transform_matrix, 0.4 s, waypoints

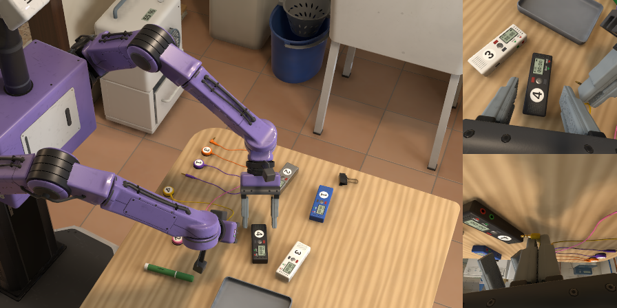R 599 56 50, -1 66 -75, -96 -21 -16, 6. L 656 108 60, 33 -56 -76, -87 -50 -1, 60. Camera 1136 -936 1530, -32 60 -73, 87 49 2
right matrix: 0.266 -0.964 -0.015 0.599 -0.724 -0.210 0.657 0.056 -0.637 -0.164 -0.754 0.050; gripper: 0.006
left matrix: 0.379 -0.866 0.325 0.656 -0.664 -0.500 -0.556 0.108 0.644 -0.005 -0.765 0.060; gripper: 0.060

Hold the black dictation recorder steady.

right matrix: 0.266 -0.964 -0.015 0.599 -0.724 -0.210 0.657 0.056 -0.637 -0.164 -0.753 0.050; gripper: 0.000
left matrix: 0.386 -0.864 0.324 0.657 -0.658 -0.504 -0.559 0.108 0.646 0.003 -0.763 0.019
